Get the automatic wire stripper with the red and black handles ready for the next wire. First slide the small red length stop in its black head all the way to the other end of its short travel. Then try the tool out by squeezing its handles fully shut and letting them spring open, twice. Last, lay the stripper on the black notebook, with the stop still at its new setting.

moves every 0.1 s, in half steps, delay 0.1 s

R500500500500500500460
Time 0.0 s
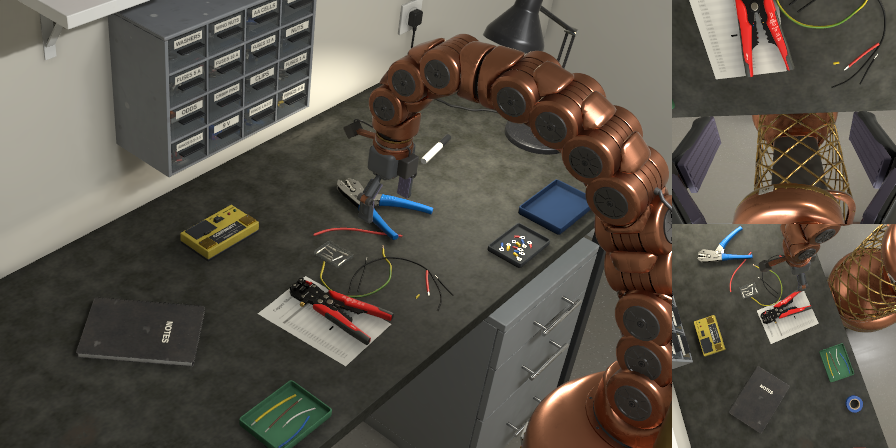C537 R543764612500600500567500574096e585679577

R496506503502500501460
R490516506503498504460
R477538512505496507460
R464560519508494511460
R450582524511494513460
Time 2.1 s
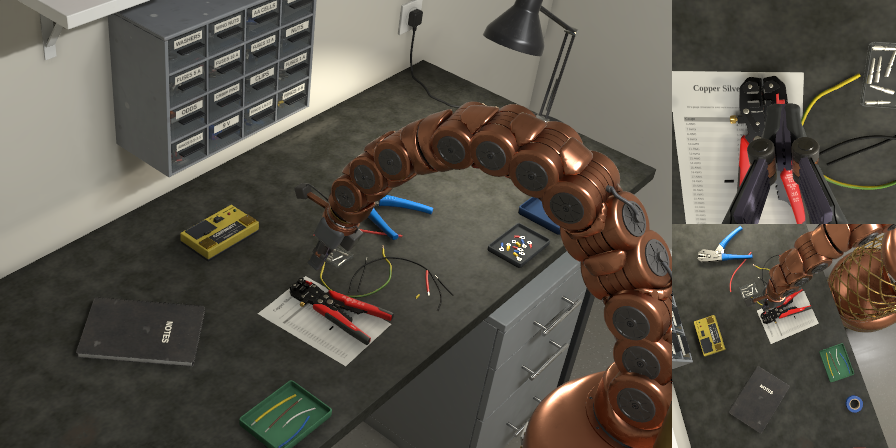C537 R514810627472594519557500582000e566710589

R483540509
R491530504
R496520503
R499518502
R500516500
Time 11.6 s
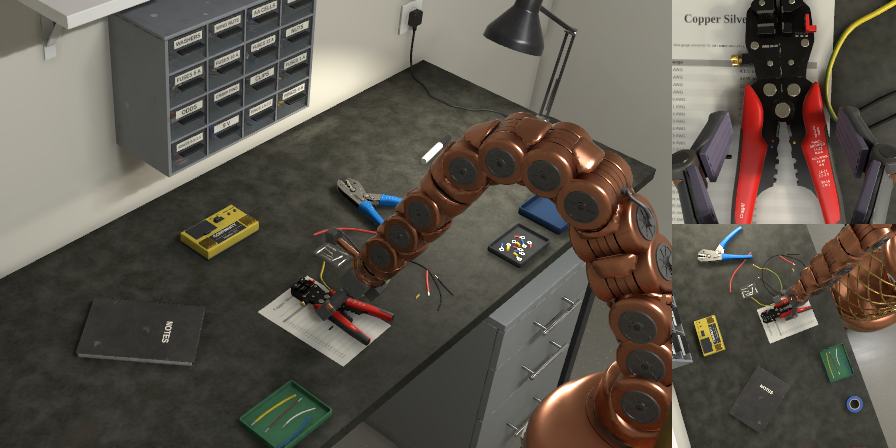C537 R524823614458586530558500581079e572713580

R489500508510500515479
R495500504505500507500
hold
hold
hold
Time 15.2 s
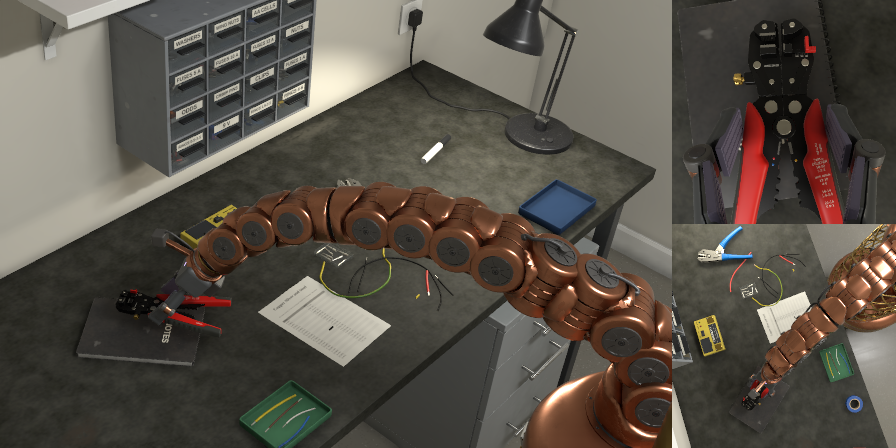C537 R443812594441580510516500599064e533738570

R456512489499492502500e477566508
R470522492
R486534497
R497532498
R500518504
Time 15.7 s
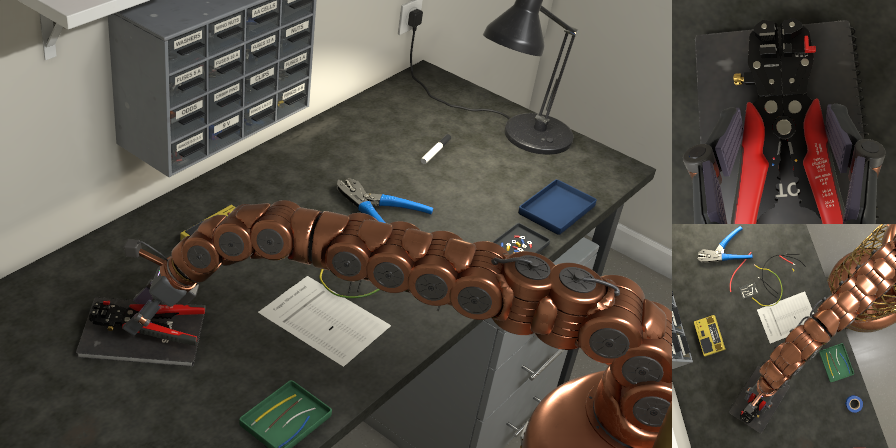C537 R433818591440580506510500599064e527756570

R501506503
R502502501
hold
hold
R502504501500500500521
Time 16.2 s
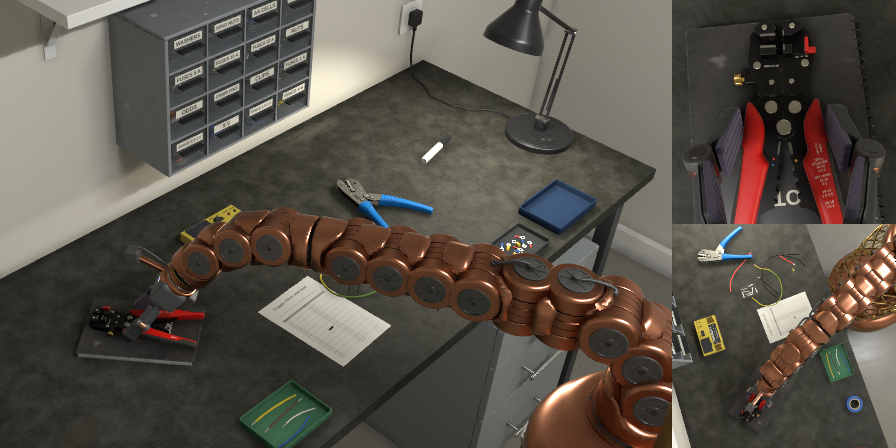C537 R433820591440580506510500599064e527756570

hold
hold
hold
hold
hold
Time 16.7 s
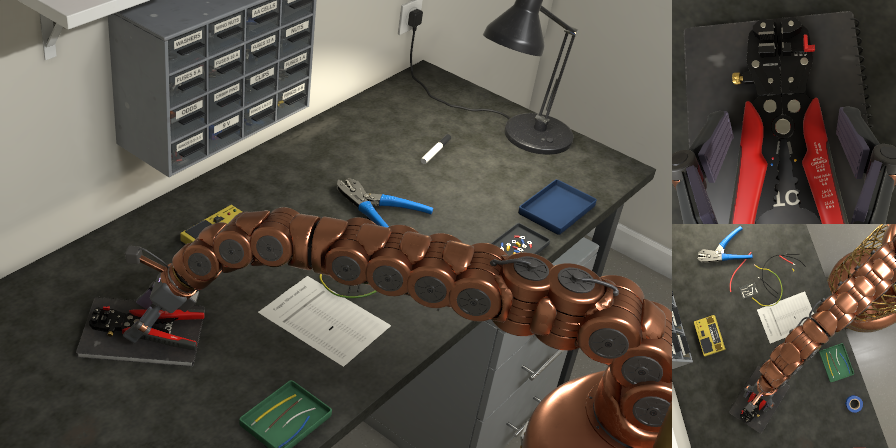C537 R433820591440580506510500599084e527756570

R500496500
R503488499
R510476499
R518460496499500497500
R528446495499500493500
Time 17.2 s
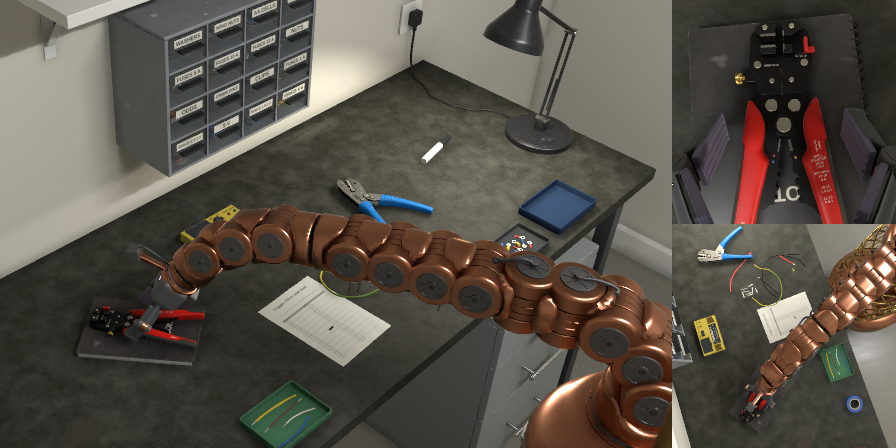C537 R435817591440580506510500599086e529750570

R542442494499500486500
R555442492499498481500
R558444491498498478500
R551454492498500478500
R538470494496500482500
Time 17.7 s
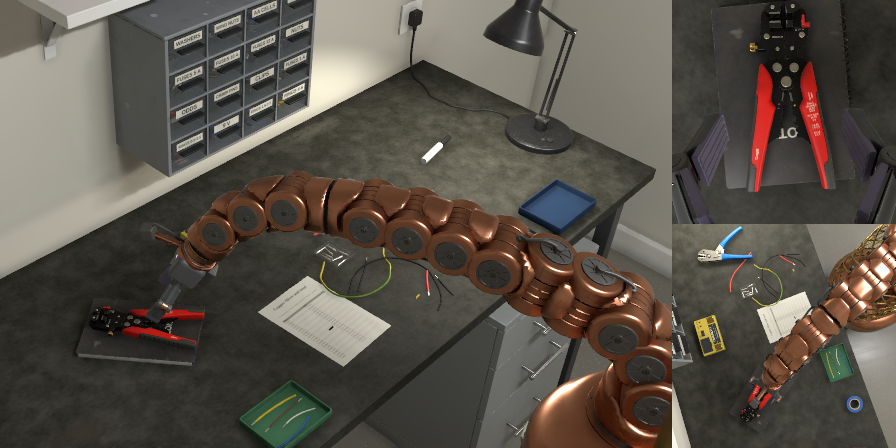C537 R447802589451587505510499600085e534731569

R523484497497500489500
R512492500
hold
hold
hold
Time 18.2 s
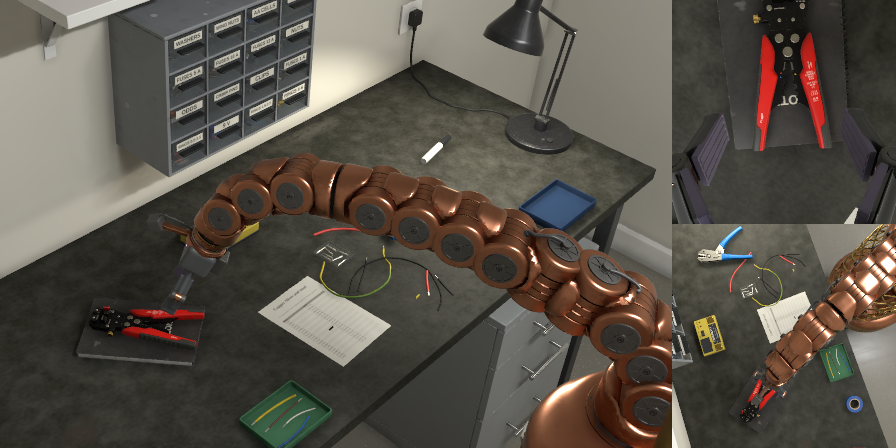C537 R451799588456590504510500600085e534729569

hold
hold
hold
hold
hold
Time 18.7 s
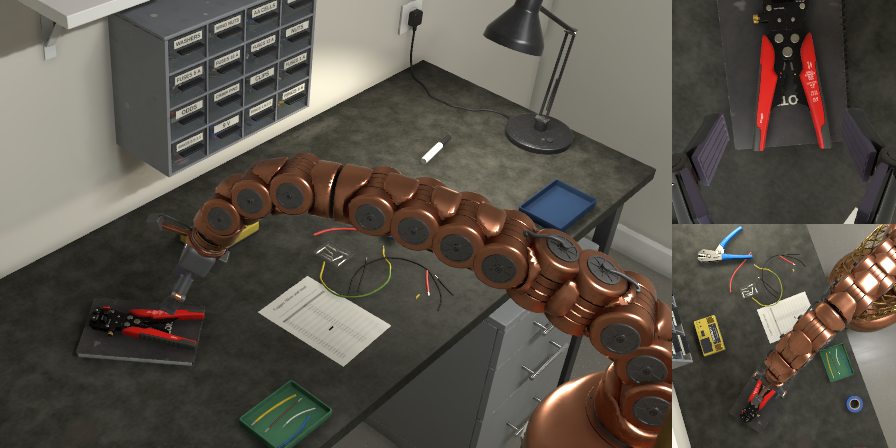C537 R451799588456590504510500600085e534729569

hold
hold
hold
hold
hold
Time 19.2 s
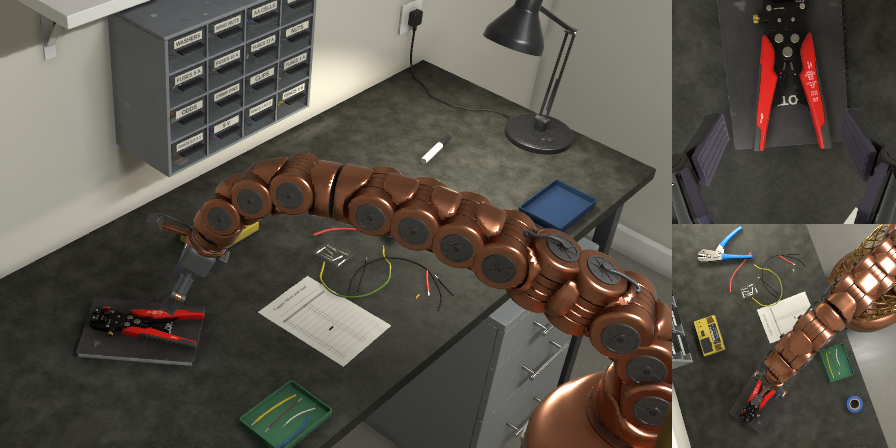C537 R451799588456590504510500600085e534729569

done
